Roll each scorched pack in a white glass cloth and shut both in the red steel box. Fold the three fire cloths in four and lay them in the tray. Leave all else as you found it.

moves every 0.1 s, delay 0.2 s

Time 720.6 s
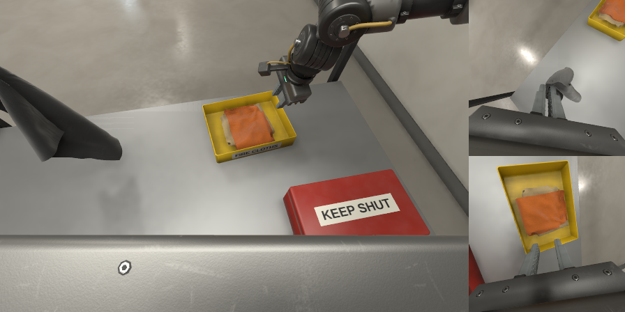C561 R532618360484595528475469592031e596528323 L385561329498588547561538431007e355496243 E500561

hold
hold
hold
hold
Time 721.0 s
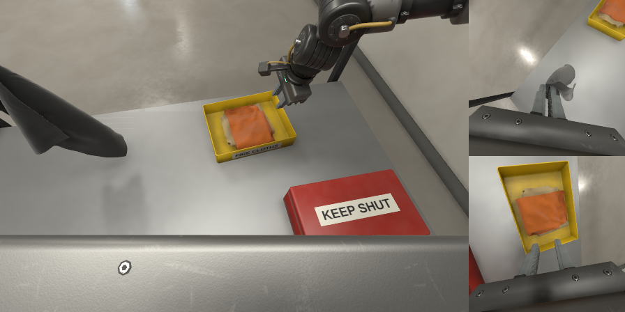C561 R532618360484595528475469592031e596528323 L385562329498588547561538430007e355496243 E500561

hold
hold
hold
hold
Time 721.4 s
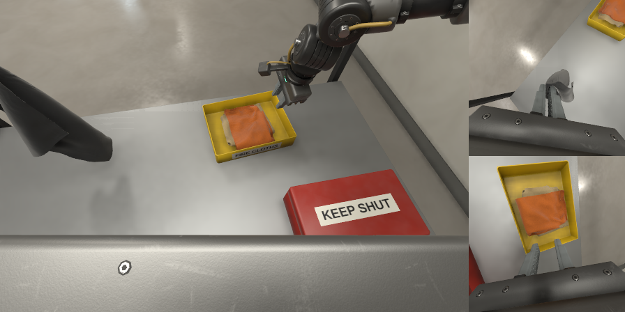C561 R532618360484595528475469592031e596528323 L385562329498588547561538430007e355496243 E500561

hold
hold
hold
hold
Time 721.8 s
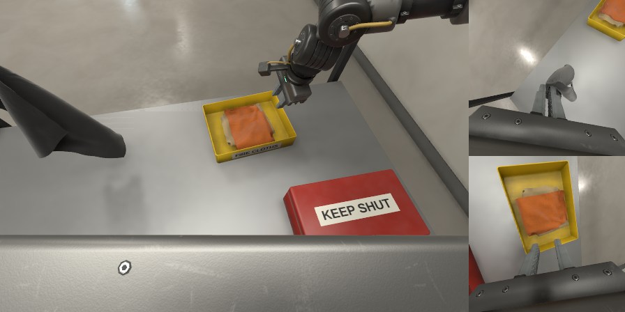C561 R532618360484595528475469592031e596528323 L385562329498588547561538430007e355496243 E500561

hold
hold
hold
hold
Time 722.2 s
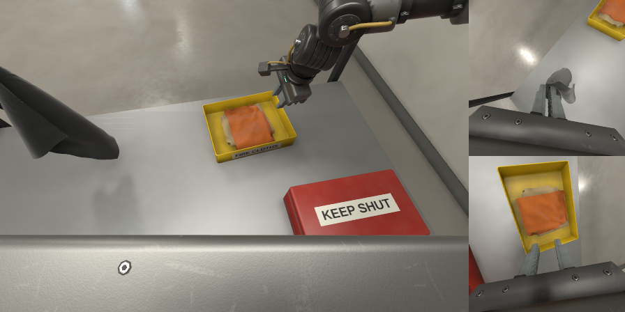C561 R532618360484595528475469592031e596528323 L385562329498588547561538430007e355496243 E500561

hold
hold
hold
hold
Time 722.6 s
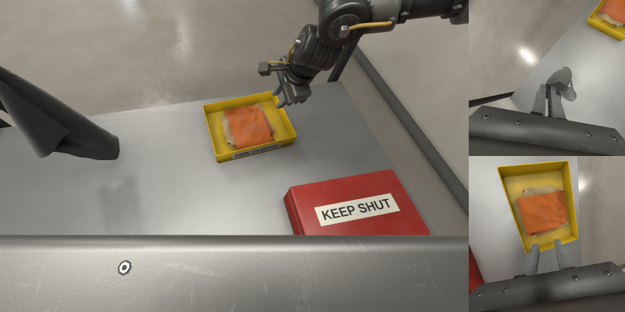C561 R532618360484595528475469592031e596528323 L385562329498588547561538430007e355496243 E500561

hold
hold
hold
hold
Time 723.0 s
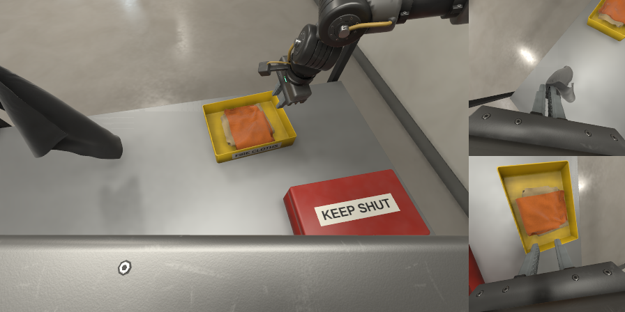C561 R532618360484595528475469592031e596528323 L385562329498588547561538430007e355496243 E500561

hold
hold
hold
hold
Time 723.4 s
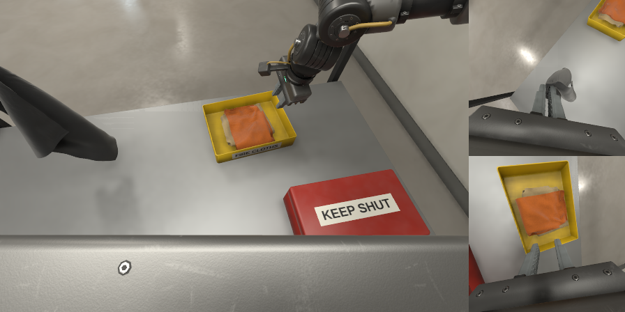C561 R532618360484595528475469592031e596528323 L385562329498588547561538430007e355496243 E500561

hold
hold
hold
hold
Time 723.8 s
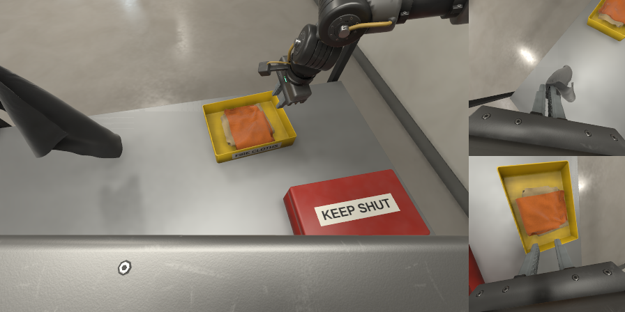C561 R532618360484595528475469592031e596528323 L385562329498588547561538430007e355496243 E500561

hold
hold
hold
hold
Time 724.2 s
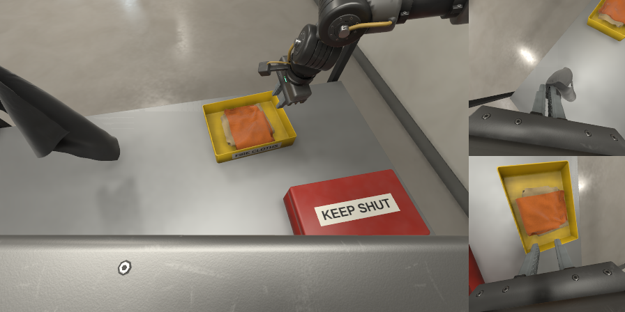C561 R532618360484595528475469592031e596528323 L385562329498588547561538430007e355496243 E500561

hold
hold
hold
hold
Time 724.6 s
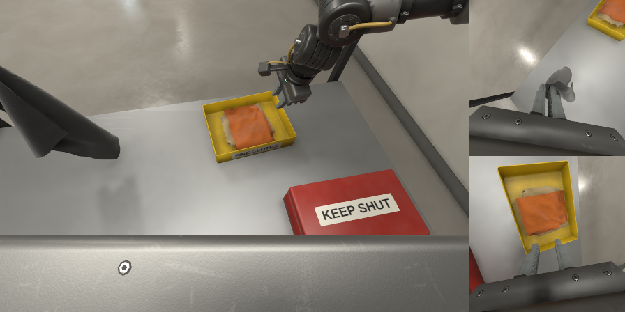C561 R532618360484595528475469592031e596528323 L385562329498588547561538430007e355496243 E500561

hold
hold
hold
hold
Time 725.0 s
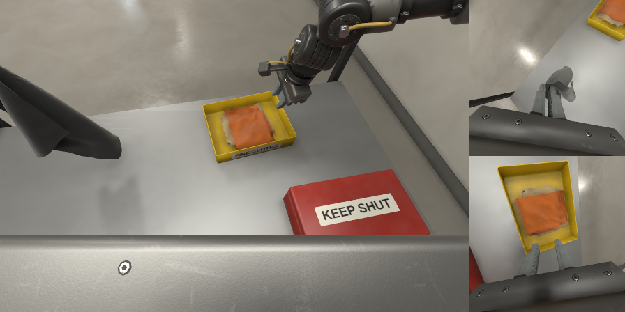C561 R532618360484595528475469592031e596528323 L385562329498588547561538430007e355496243 E500561

hold
hold
hold
hold
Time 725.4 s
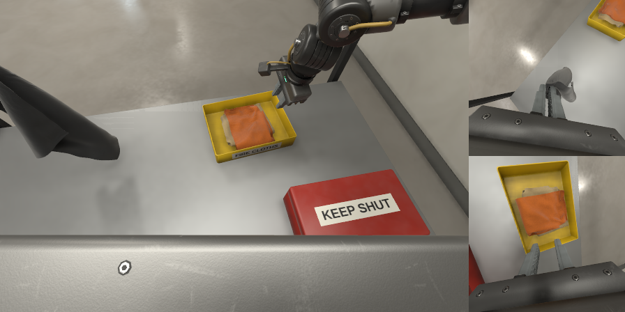C561 R532618360484595528475469592031e596528323 L385562329498588547561538430007e355496243 E500561

hold
hold
hold
hold
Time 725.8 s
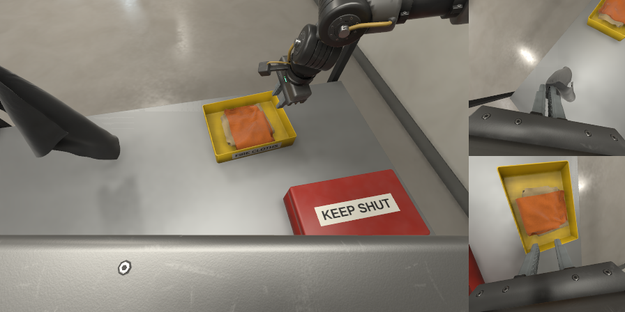C561 R532618360484595528475469592031e596528323 L385562329498588547561538430007e355496243 E500561

hold
hold
hold
hold
hold
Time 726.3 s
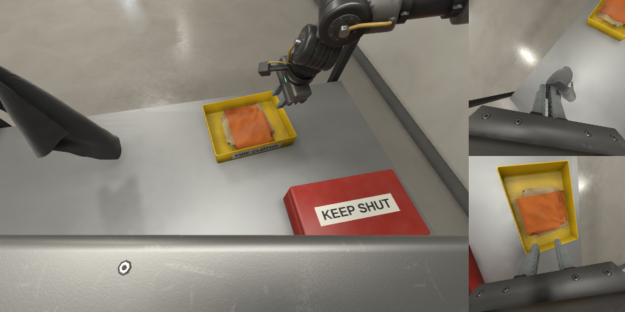C561 R532618360484595528475469592031e596528323 L385562329498588547561538430007e355496243 E500561

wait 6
L497501498501498499500
L492503496501497497500
L487507492501494494500
L483511490501492492500
L484516489501490490500
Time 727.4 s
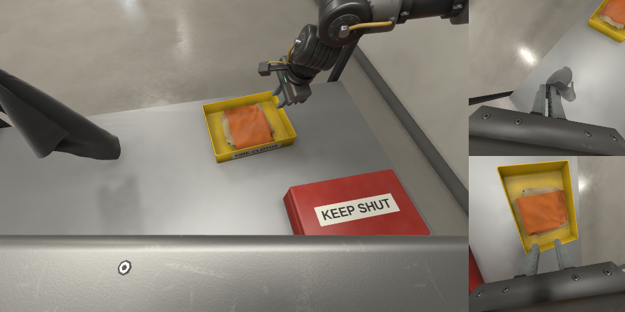C561 R532618360484595528475469592031e596528323 L382563328500588548565536433007e352500241 E500561

L487519490501490489500
L493523492501491488500e482543487
L497525494501492487500e487540490
L502526496500493487500e489538493
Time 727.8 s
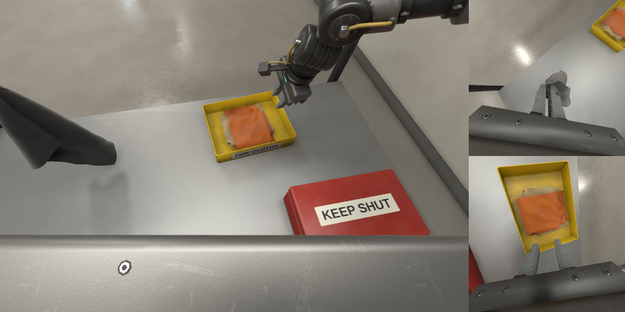C561 R532618360484595528475469592031e597528323 L377570324507587550578527443007e345516236 E500561

L506526498500495488500
L512525501499497488500
L517524504499498489500
L519520505499499490495
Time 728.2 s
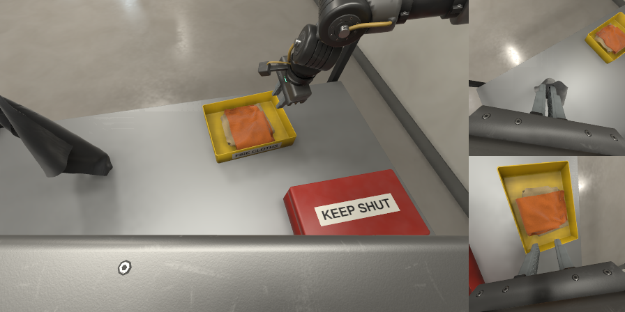C561 R532618360484595528475469592031e596528323 L379579323516585551585514449007e342527234 E500561

L522518506499500491500
L523516506499501492500
L524515507499502493500
L524512508499503494500
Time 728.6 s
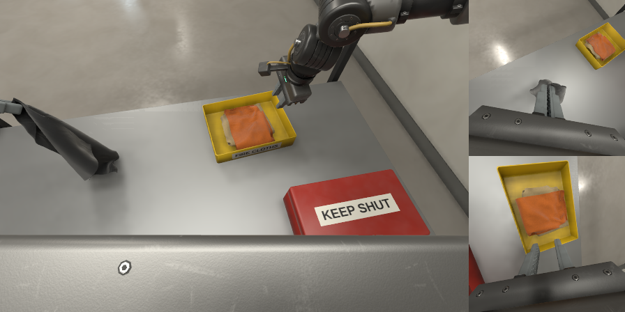C561 R532618360484595528475469592031e596528323 L386587325527583549586502450003e340534235 E500561

L525510509498503494500
L527509509498504495500
L527509508499504496500e503535530
L527507508499504497500e505526528
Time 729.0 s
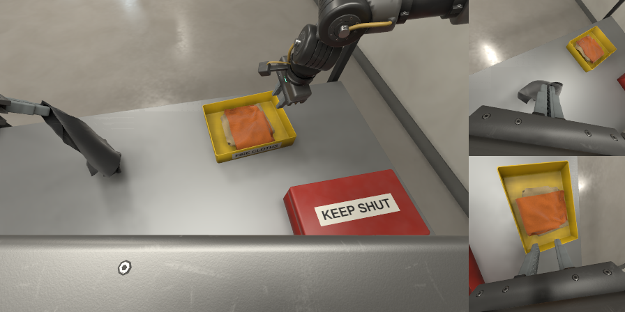C561 R532618360484595528475469592031e596528323 L396592328536581546584493446003e340544243 E500561

L527505507499505498500e507521530
L528503507499505498500e508518530
L528504507498506499500e509513531
L528503507498506500500e510509532
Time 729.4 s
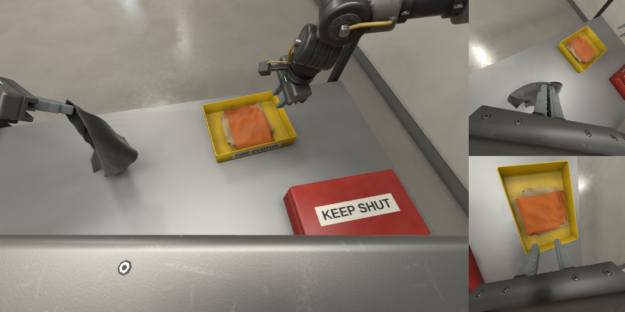C561 R532618360484595528475469592031e596528323 L407595331542580543580490441003e342556255 E500561

L528502507499506501500e510503531
L528501506499506502500e512501533
L528500505499507504500e514500535
L526499505500507506500e517495538
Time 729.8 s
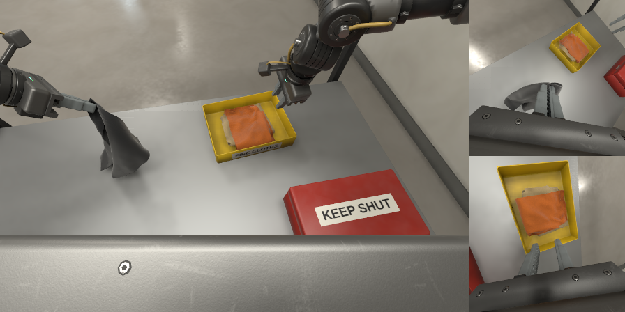C561 R532618360484595528475469592031e596528323 L419596334545581537575489435003e347560271 E500561

L523497507500506508500e517487537
L519492510501506511500e517470536
Re499500500 L516484513503506514500e519452536
L512478514504505516500e522441532
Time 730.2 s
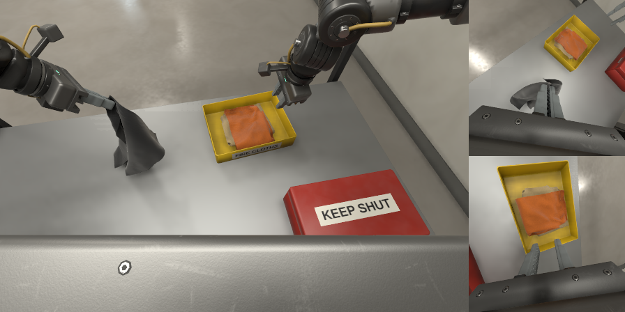C561 R532618360484595528475469592031e596528323 L427596337540585534570495429003e352559281 E500561

L509473515504505517500e525437528
L504471515504504516500e524440520
L500471514505503514500e522445511
L496472512506500511500e517456504
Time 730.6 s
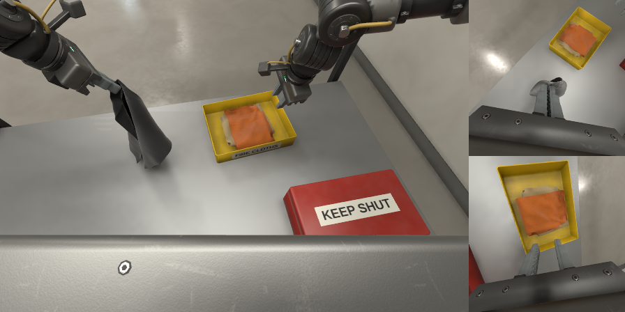C561 R532618360484595528475469592031e596528323 L432585343522591536563515424003e362532296 E500561

L495471511506498509500e514462500
L495471511506498507500e513466498
L496473510506498506500e511470496
L497478508505498505500e508476496
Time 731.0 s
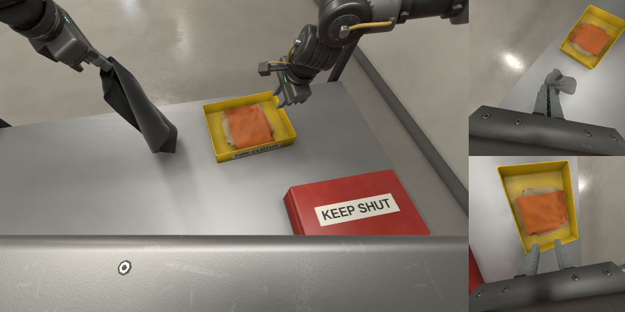C561 R532618360484595528475469592031e596528323 L431574348510590543561529426003e368516297 E500561

L498485505504499504500e506483496
L498492503e503491497
hold
hold
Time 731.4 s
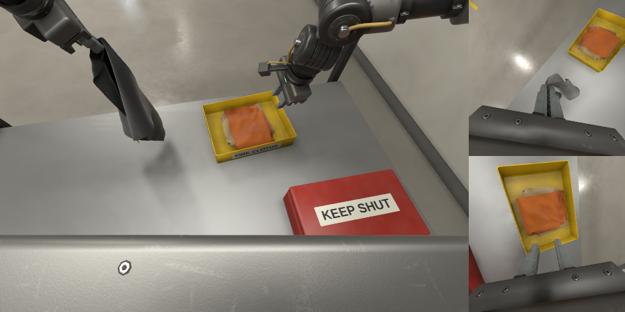C561 R532618360484595528475469592031e596528323 L429568350505587548561536429003e371509295 E500561

hold
hold
hold
L501500499
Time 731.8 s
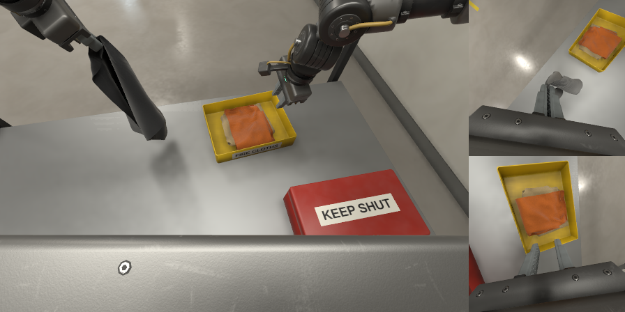C561 R532618360484595528475469592031e596528323 L429568350505587548561536429003e371509295 E500561

hold
L501500500
hold
hold
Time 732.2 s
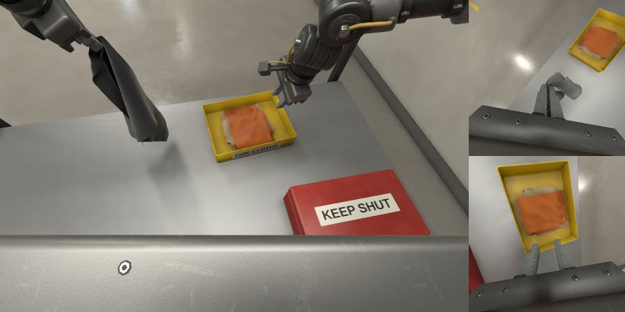C561 R532618360484595528475469592031e596528323 L430568350505587548561536429003e371509295 E500561

hold
hold
hold
hold
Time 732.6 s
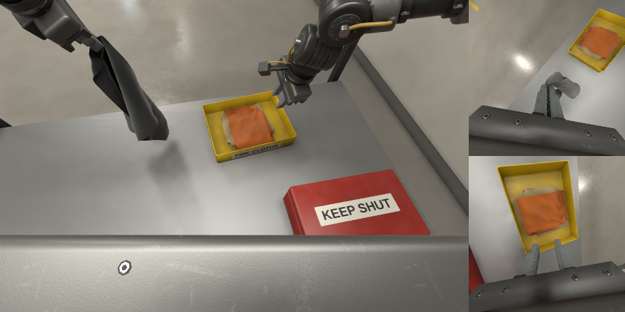C561 R532618360484595528475469592031e596528323 L430568350505587548561536429003e371509295 E500561

hold
hold
hold
hold
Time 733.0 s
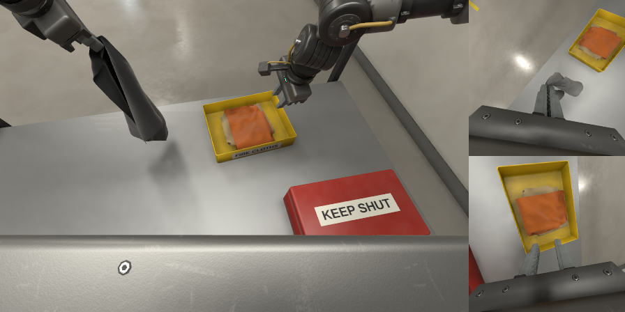C561 R532618360484595528475469592031e596528323 L430568350505587548561536429003e371509295 E500561

hold
hold
hold
hold
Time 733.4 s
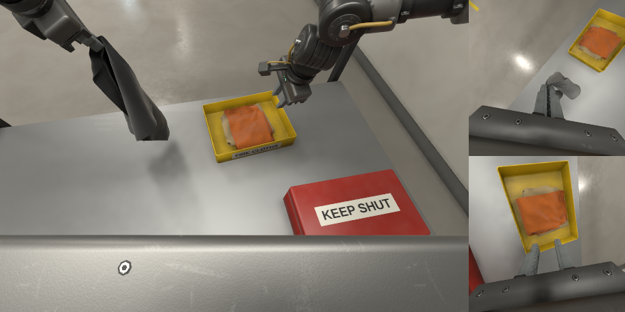C561 R532618360484595528475469592031e596528323 L430568350505587548561536429003e371509295 E500561

hold
hold
hold
hold
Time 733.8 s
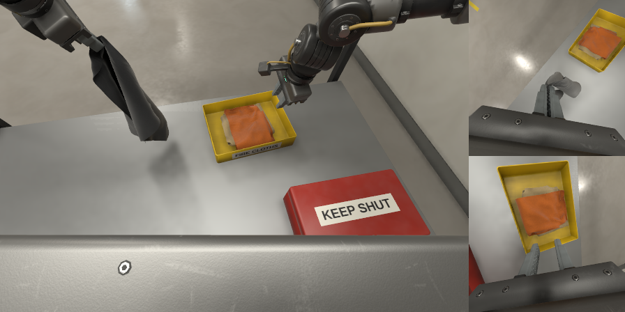C561 R532618360484595528475469592031e596528323 L430568350505587548561536429003e371509295 E500561

hold
hold
hold
hold
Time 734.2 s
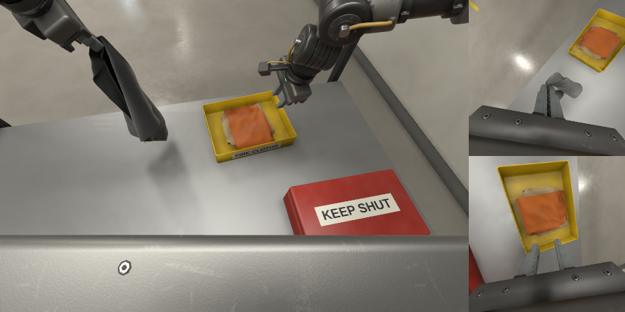C561 R532618360484595528475469592031e596528323 L430568350505587548561536429003e371509295 E500561

hold
hold
hold
hold
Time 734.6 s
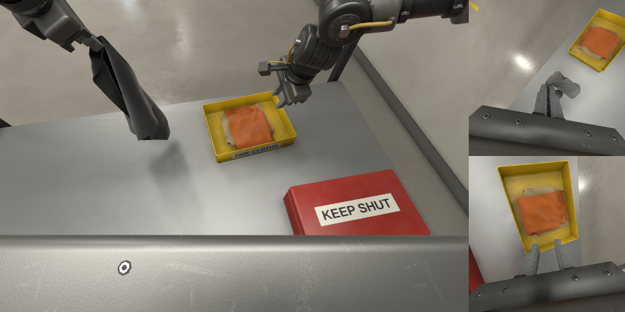C561 R532618360484595528475469592031e596528323 L430568350505587548561536429003e371509295 E500561

hold
hold
hold
hold
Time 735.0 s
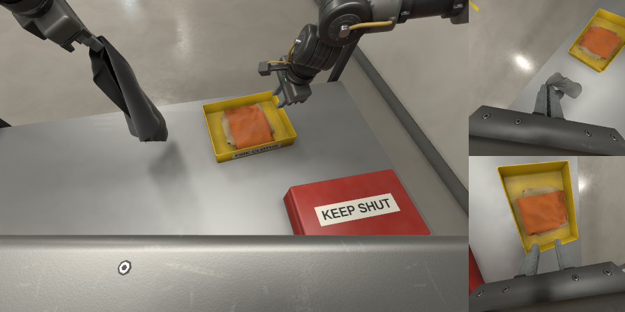C561 R532618360484595528475469592031e596528323 L430568350505587548561536429003e371509295 E500561

hold
hold
hold
hold
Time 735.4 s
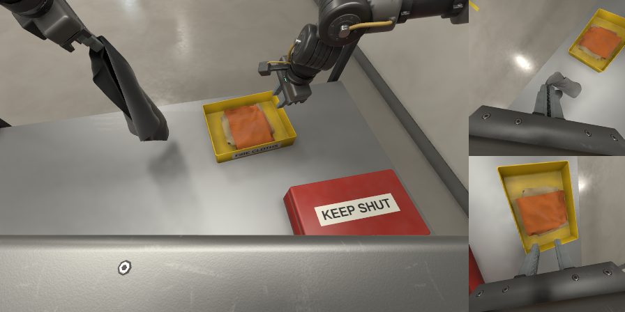C561 R532618360484595528475469592031e596528323 L430568350505587548561536429003e371509295 E500561

hold
hold
hold
hold
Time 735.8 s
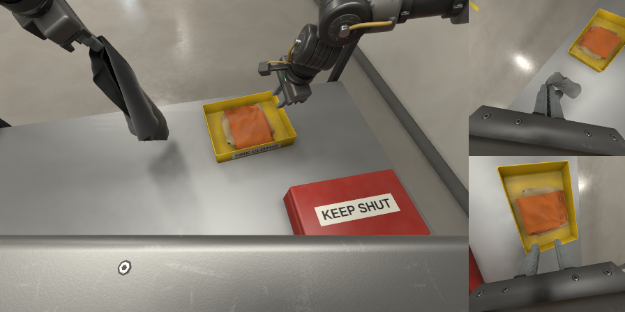C561 R532618360484595528475469592031e596528323 L430568350505587548561536429003e371509295 E500561

hold
hold
hold
hold
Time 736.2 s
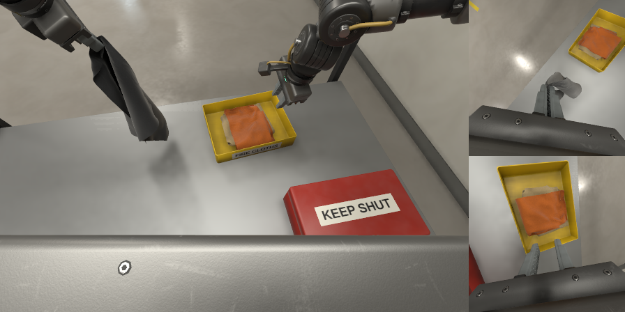C561 R532618360484595528475469592031e596528323 L430568350505587548561536429003e371509295 E500561

hold
hold
hold
hold
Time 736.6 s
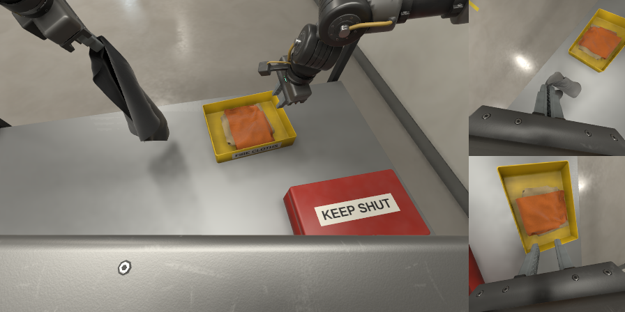C561 R532618360484595528475469592031e596528323 L430568350505587548561536429003e371509295 E500561

hold
hold
hold
hold
